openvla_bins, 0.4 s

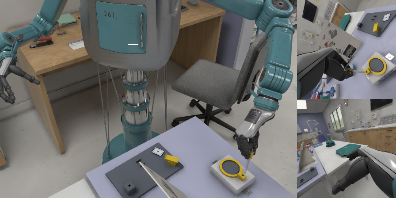R -433 -32 955, 74 67 6, -41 52 -75, 96, tips 15 -12 123, 21 106 124, 4 106 125. L 290 156 785, 20 89 41, 80 -39 45, 2, tips 15 -34 125, 16 -56 126, 6 -45 63. Base. Camera 1594, -1 -78 -63

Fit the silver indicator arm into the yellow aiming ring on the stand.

128 128 128 128 128 128 255 128 128 128 128 128 128 128 128 128 126 132 133 128 128 128 0 128 128 128 128 128 128 128 128 128 128 128 128
